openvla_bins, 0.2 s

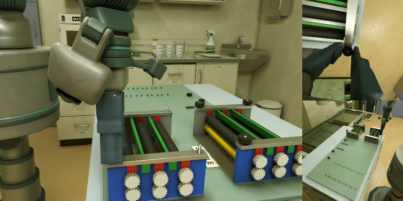R -60 83 362, 0 99 17, 3 17 -99, 24. Base. Camera 296, 1 -96 -28

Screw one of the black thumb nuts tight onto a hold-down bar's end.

125 128 129 127 190 145 1 128 128 128
